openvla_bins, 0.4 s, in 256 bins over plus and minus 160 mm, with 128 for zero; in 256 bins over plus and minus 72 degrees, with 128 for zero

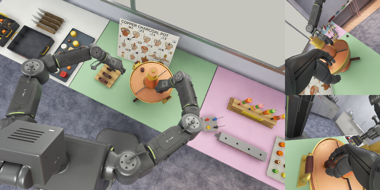R 121 -28 1082, 1 26 97, -100 3 0, 23, tips 12 21 104, 20 57 105, 5 56 105, -8 34 56, -18 33 50. L -148 -144 1039, 9 29 95, -95 -26 17, 37, tips 13 -15 104, 20 -64 105, 6 -65 105, -8 -33 55, -18 -33 50. Base. Camera 1228, 0 -26 -96

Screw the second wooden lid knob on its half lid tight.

128 128 129 128 141 176 20 129 136 126 127 126 127 128 126 127 128 128 126 128 128 126 128 128 128 128 128 128 117 128 128 128 128 128 128 128 128 128 128 128 128 128 128 128 128 128 128
